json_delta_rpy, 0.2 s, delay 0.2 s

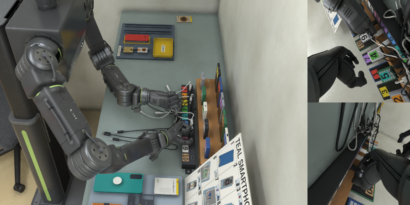R 552 -107 51, 94 5 -34, -5 100 1, 4, tips 15 28 91, 15 52 92, 5 37 53, -8 36 47, -18 35 43. L 486 6 139, 78 60 -14, -62 77 -17, 13, tips 14 -22 90, 14 -57 91, 5 -36 62, -8 -34 56, -18 -33 50. Base. Camera 492 -991 1109, -7 70 -71, 99 11 0

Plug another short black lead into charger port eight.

{"right": {"grip": 0.18, "thumb": {"thumb_x": -0.5, "thumb_y": -2.5, "thumb_z": 0.1}, "index": {"index_x": -0.2, "index_y": 2.8, "index_z": -0.5}, "middle": {"middle_x": 0.0, "middle_y": -0.5, "middle_z": 4.8}, "ring": {"ring_x": 0.2, "ring_y": -1.4, "ring_z": 3.1}, "little": {"little_x": 0.7, "little_y": -1.5, "little_z": 3.1}}}
